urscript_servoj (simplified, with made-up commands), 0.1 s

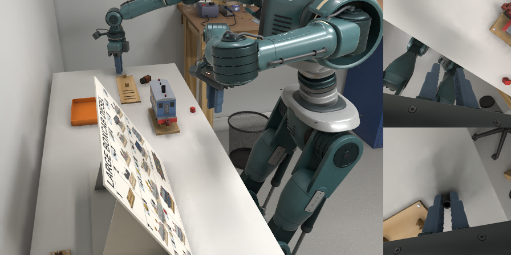R joints 82 53 -108 46 104 -70 9, 522 -533 869, 0 0 -100, -32 -95 0, 12. L joints 89 21 -99 124 -96 83 -56, 294 28 953, 0 0 -100, 34 -94 0, 24. Torso joints 435. Base. Camera 610 1044 1485, -21 -84 -49, -97 24 0
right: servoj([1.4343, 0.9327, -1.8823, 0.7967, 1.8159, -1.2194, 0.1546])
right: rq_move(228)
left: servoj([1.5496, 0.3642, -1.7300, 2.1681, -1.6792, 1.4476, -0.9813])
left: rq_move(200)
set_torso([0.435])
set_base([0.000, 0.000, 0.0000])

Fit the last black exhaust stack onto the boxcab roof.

right: servoj([1.5408, 0.9660, -1.9511, 0.8738, 1.8271, -1.2557, 0.1790])
right: rq_move(254)
left: servoj([1.5515, 0.3647, -1.7278, 2.1688, -1.6760, 1.4491, -0.9805])
set_torso([0.434])
set_base([0.000, 0.000, -0.0001])
